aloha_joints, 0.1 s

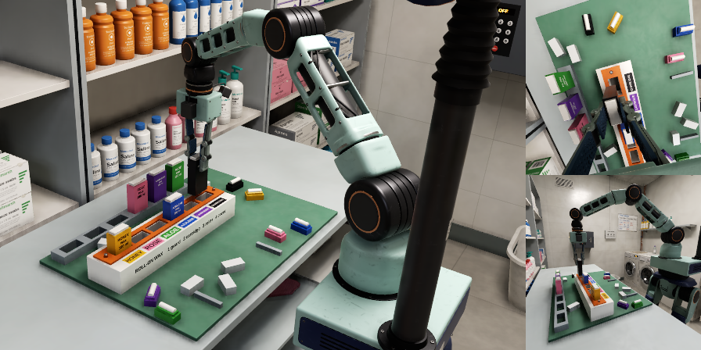R joints 22 45 -1 70 0 65 68, 597 -229 181, 0 0 -100, -100 0 0, 24. Torso joints 435. Base. Camera -256 915 847, 45 -78 -44, -85 -53 6
[0.378, 0.792, -0.010, 1.218, 0.008, 1.133, 1.184, 0.17, 0.435, 0.000, 0.000, 0.000]

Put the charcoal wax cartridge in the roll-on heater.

[0.408, 0.784, -0.002, 1.235, -0.004, 1.127, 1.165, 0.00, 0.435, 0.000, 0.000, 0.000]
